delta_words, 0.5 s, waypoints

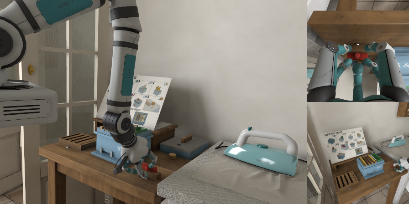R -15 373 859, 35 78 52, -14 -51 85, 40, tips 0 -38 146, 37 -12 147, 15 20 147, 12 -17 93, -23 -7 147. Base. Camera 1227, 1 15 99, 100 -5 0

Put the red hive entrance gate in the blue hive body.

R right 7 down 16 away 11 open 1t500500500i500500500m500500500r500500500l500500500 B500500500
